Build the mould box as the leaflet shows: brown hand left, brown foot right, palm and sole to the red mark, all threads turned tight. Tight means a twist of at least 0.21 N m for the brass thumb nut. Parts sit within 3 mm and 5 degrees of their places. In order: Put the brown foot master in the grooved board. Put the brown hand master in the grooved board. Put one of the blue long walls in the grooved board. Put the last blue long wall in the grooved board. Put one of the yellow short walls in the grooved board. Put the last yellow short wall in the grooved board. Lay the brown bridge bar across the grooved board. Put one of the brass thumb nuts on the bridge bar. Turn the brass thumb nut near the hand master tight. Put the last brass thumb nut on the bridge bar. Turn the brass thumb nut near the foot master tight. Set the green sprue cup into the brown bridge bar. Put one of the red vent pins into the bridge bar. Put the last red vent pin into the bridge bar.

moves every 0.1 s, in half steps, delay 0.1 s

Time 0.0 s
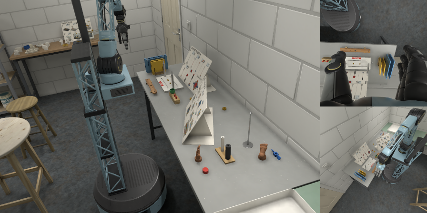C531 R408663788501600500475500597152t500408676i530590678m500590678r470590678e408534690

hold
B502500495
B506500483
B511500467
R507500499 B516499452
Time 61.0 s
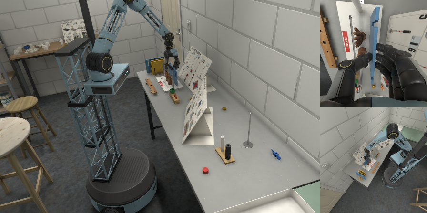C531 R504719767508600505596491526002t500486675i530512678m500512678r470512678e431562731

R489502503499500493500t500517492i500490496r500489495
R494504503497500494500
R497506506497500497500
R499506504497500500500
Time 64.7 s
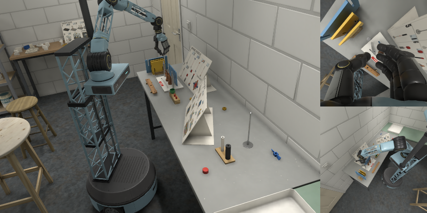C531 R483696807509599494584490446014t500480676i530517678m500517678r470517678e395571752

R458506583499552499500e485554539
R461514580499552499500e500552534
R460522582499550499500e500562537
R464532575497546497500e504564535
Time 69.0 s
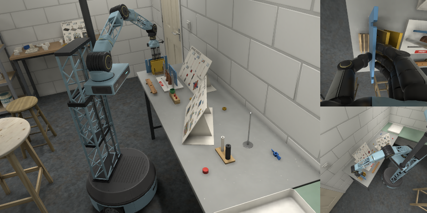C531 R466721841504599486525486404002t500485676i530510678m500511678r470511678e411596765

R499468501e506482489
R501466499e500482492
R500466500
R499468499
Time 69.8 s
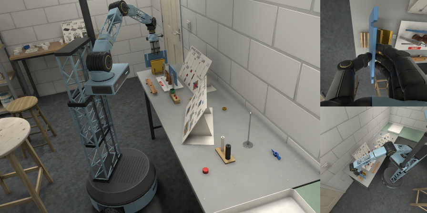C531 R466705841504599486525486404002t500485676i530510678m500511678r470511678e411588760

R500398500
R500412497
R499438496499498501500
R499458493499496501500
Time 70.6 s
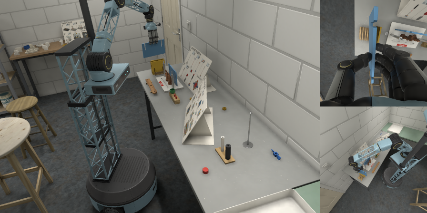C531 R464678833504599488539488409002t500485676i530510678m500511678r470511678e409570748

R483494391504446507500
R491504383504438507500
R504510376503434506500
R518520376504432504500
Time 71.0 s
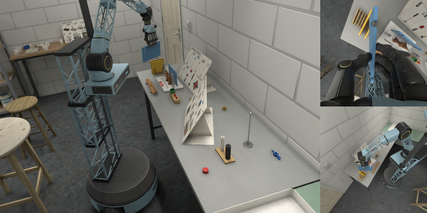C531 R461678809503600493575493434002t500485676i530510678m500511678r470511678e409552729

R532528382504432504500
R545536389504434504500
R556542397504438504500
R563548407504442501500
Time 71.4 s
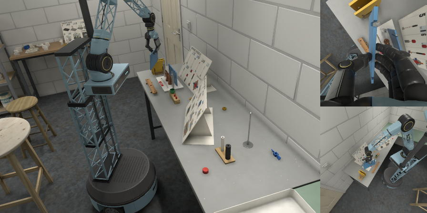C531 R468685784503600498598497479002t500485676i530510678m500511678r470511678e415543712

R567556417504448501500
R563564430503454500500
R556568445503464500500
R537558466501478499500
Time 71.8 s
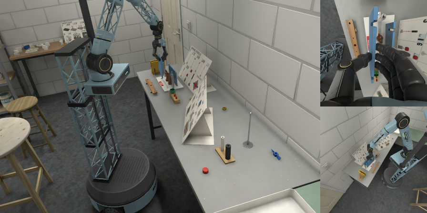C531 R482699767502600502599498517002t500485676i530510678m500511678r470511678e429544705

R517546483501488499500
R506540492
R503540497
R501540499
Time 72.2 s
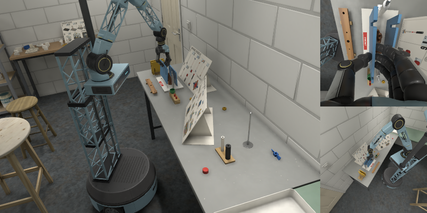C531 R486709763502600503597497525002t500485676i530510678m500511678r470511678e437549706

R500536500
R499520499
R500504500m500489495
hold
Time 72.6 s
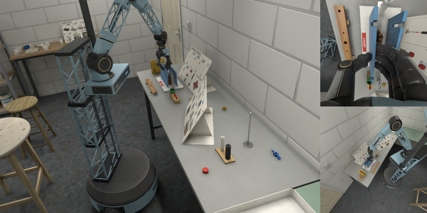C531 R486716763502600503597497525002t500485676i530510678m500511678r470511678e441553710

hold
R500500500500498500500
hold
R499498499
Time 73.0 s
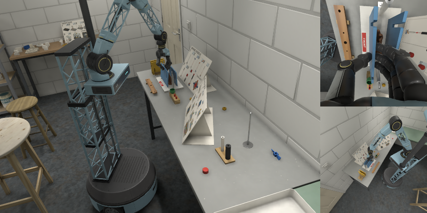C531 R486716764502600503597497525002t500485676i530510678m500511678r470511678e441553710

hold
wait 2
R501502499
R503506500500502503500
R504508501
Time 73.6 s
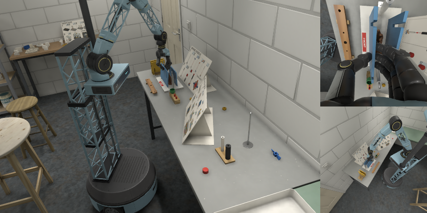C531 R486716763502600503597497525002t500485676i530510678m500511678r470511678e441553710

R503508500
R500508500
R501504499
R506502500
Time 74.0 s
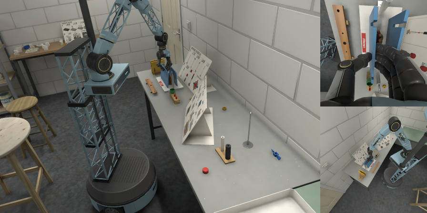C531 R487718764501600503597498525002t500485676i530510679m500511678r470511678e443555710

R506500500
R503500500
R497500497500500497500
R493500496501500496500
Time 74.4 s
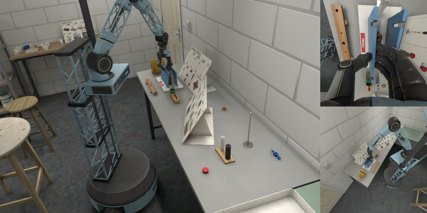C531 R488719764501600503597498525002t500485676i530510679m500511678r470511678e443555711

R489500494503500494500
R490500493503500492500
R490500493503500492500
R489500494501500493500
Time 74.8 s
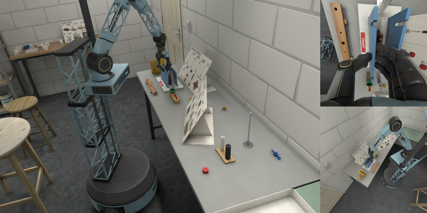C531 R486719763506600505597493525002t500485676i530510679m500511678r470511678e440554711

R489500494499500493500
R487502498499500490500
R487502501497500491500
R491502503
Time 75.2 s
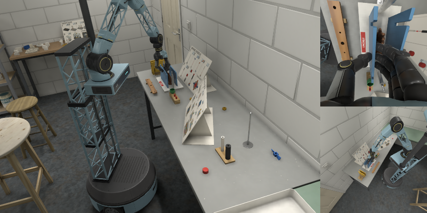C531 R483719762512599505596487525002t500485676i530510678m500511678r470511678e435552714

R499504504497500497500
R500506503
R497504503
R500502500
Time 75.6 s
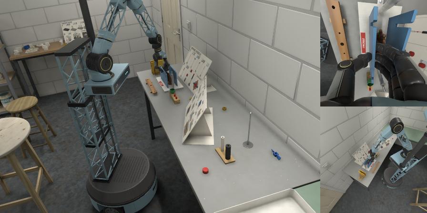C531 R483720763514599503596486525002t500485676i530510678m500511678r470511678e432553717

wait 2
Rt500518492m500490495
R499502499t500509497i500495498m500495498r500495498
Rt500499500i500500501m500500501r500500501
Ri500501500m500501500r500501500
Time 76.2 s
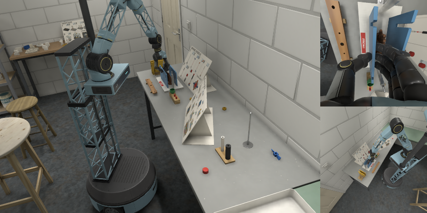C531 R483720763514599503596486525003t500485676i530511679m500511678r470511678e432553718

hold
Rt500500499i500501499m500501499r500501499
Rt500499500i500502500m500502500r500502500
Rt500495500i500506500m500506500r500506500
Rt500491500i500509500m500508500r500508500
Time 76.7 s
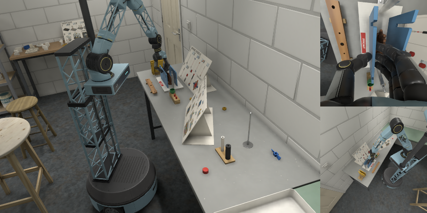C531 R483721763514599503596486525007t500483676i530513679m500513678r470514678e432553718

Rt500493500i500507499r500506500
Rt500497500m500503500r500503500
Rt500501500m500501500
Rt500501500
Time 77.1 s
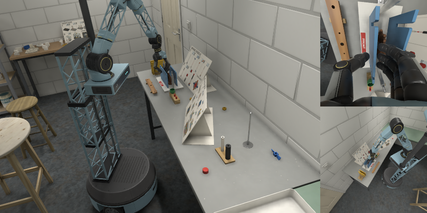C531 R483721763514599503596486525021t500476676i530520678m500520678r470520678e432553718

R500486500499500501500
R500466500500500503500
R501444499499500507500
R501432499497500514500
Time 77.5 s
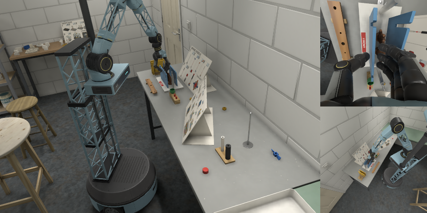C531 R483718763513599503596487525020t500477676i530521678m500520678r470520678e431551715

R503436500496500518500
R504450501497500517500
R501470501498500510500
R500488500
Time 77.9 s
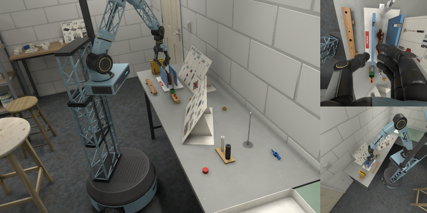C531 R483705763502600501597498525020t500477676i530521678m500520678r470521678e433547706

R499498501500500503500
hold
hold
hold
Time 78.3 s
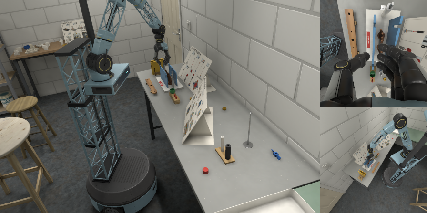C531 R483703763500600500597500525020t500477676i530521678m500520678r470521678e433547705

hold
hold
Ri500501501m500501500r500501500
Rt500489505i500515504m500512504r500518505
Rt500467507i500543506m500534506r500555504
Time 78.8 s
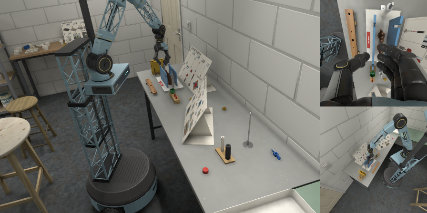C531 R483703763500600500597500525021t500477676i530522678m500521678r470521678e434547705

Rt500446504i500577494m500550503r500584489
Rt500444497i500579482m500551497r500576480
Rt500458494i500551481m500540494r500544482
Rt500477494i500524486r500516490
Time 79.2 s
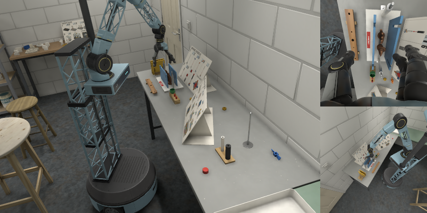C531 R483703763500600500597500525128t500424681i530604673m500575682r470607670e434547705

Rt500489496i500509493m500510497r500512491
Ri500509493r500511491
R500500506t500499498i500510491m500499499
R494498528t500499500m500498501
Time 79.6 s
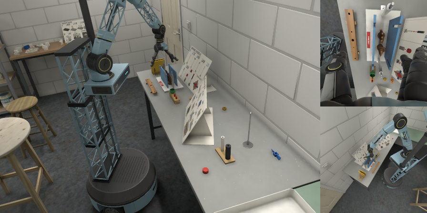C531 R483703763500600500597500525152t500409677i530617663m500590678r470623659e434547705

R488498556t500505502i500505496m500490503r500500499
R481498586t500501500i500506495m500499500r500502498
R479500604500498500500t500502501i500505495m500497501
R476500613t500507502i500500499m500489503r500501499
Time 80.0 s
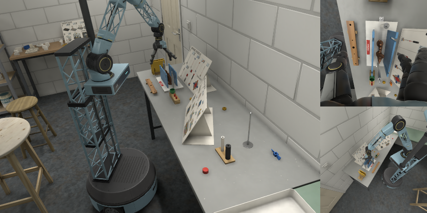C531 R480703778500600500597500525150t500411677i530622659m500585680r470620661e433549711

R476502616t500514504i500494505m500476505r500497503
R475504617t500514504i500492506m500477504r500493506
R475508617t500493497i500504497m500512496r500506495
R475514614501498499500t500490495m500521494r500506494
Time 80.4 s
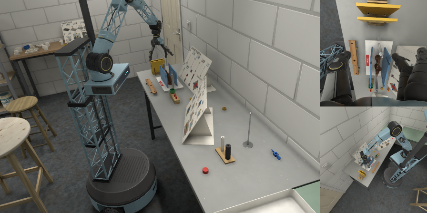C531 R475703803500600500597500525118t500422681i530617663m500564684r470616664e432558725

R476520610
R478526600r500505496
R482530585r500505496
R490532555
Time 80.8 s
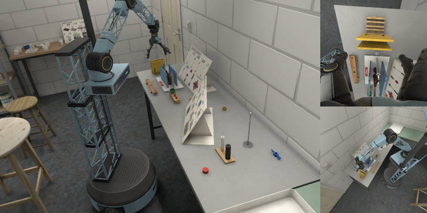C531 R470708826500600499597500526150t500412676i530625657m500586678r470620661e430571740

R494532528t500499500r500503497
R498528510
R500522503
R500512500
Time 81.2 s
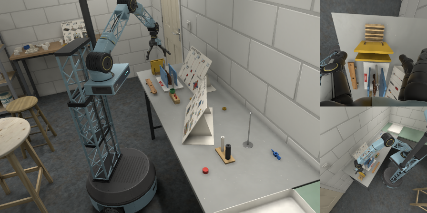C531 R469715833500600500596500526152t500411676i530625657m500586678r470624657e430578746

R499504499500500500500
hold
hold
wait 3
R501514499
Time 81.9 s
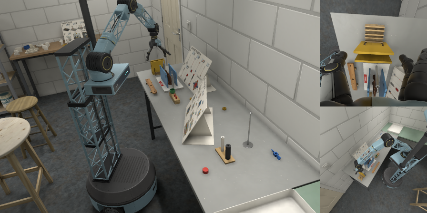C531 R469716833500600500596500526152t500411676i530625657m500586678r470625657e431579747

R503530497
R501538499
R500534500t500502500m500498500
R500526500t500506500m500495500
